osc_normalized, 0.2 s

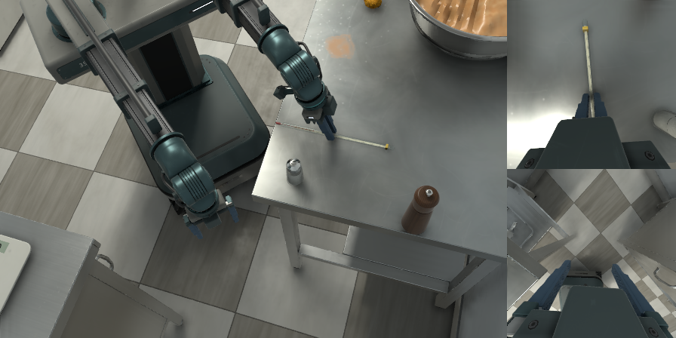R 701 -99 6, 0 0 -100, -6 -100 0, 80. L 630 250 16, 21 21 -96, 70 -71 0, 10. Camera 1142 -79 1093, -43 10 -90, 46 88 -12

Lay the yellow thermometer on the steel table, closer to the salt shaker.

[0.000, 0.000, 0.000, 0.000, 0.000, 0.000, -1.00, 0.000, 0.000, 0.000, 0.000, 0.000, 0.000, 0.01]
